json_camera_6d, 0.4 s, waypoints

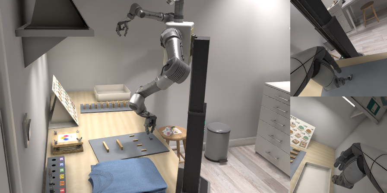R -186 -513 2360, -2 95 31, -100 -4 5, 22, tips 15 32 134, 26 70 136, 7 70 135, -11 43 71. L 29 210 1719, -3 95 30, -68 20 -70, 6, tips 16 -34 134, 17 -67 136, 7 -47 80, -11 -43 71. Base. Camera 772, 2 -95 -30
{"right": {"position": [-0.186, -0.513, 2.360], "rotation": [-0.062, 0.304, -0.951, -0.998, -0.039, 0.052], "gripper": 0.022, "thumb": [0.015, 0.032, 0.134], "index": [0.026, 0.070, 0.136], "middle": [0.007, 0.070, 0.135], "ring": [-0.011, 0.043, 0.071]}, "left": {"position": [0.029, 0.210, 1.719], "rotation": [0.729, 0.224, -0.647, -0.684, 0.202, -0.701], "gripper": 0.006, "thumb": [0.016, -0.034, 0.134], "index": [0.017, -0.067, 0.136], "middle": [0.007, -0.047, 0.080], "ring": [-0.011, -0.043, 0.071]}, "base": [0.000, 0.000, 0.000]}

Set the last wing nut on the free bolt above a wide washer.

{"right": {"position": [-0.186, -0.513, 2.360], "rotation": [-0.062, 0.304, -0.951, -0.998, -0.039, 0.053], "gripper": 0.022, "thumb": [0.015, 0.031, 0.135], "index": [0.026, 0.070, 0.136], "middle": [0.007, 0.070, 0.135], "ring": [-0.011, 0.043, 0.072]}, "left": {"position": [0.027, 0.239, 1.727], "rotation": [0.716, 0.225, -0.661, -0.698, 0.200, -0.688], "gripper": 0.005, "thumb": [0.016, -0.035, 0.134], "index": [0.017, -0.067, 0.136], "middle": [0.007, -0.047, 0.080], "ring": [-0.011, -0.044, 0.071]}, "base": [0.000, 0.000, 0.000]}
